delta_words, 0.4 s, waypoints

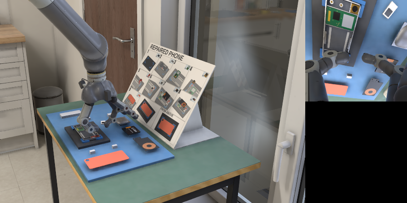R -172 510 1063, 4 100 3, 75 -5 66, 24, tips 0 -26 159, 30 123 159, 0 22 160, -30 124 157. Base. Camera 553, 0 36 93, 100 0 0

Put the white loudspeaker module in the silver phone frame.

R left 6 down 2 away 60 tipnear 1 ccw 32 tipleft 1 close 1t500501499i500502498m500499500r500500500 B500500500
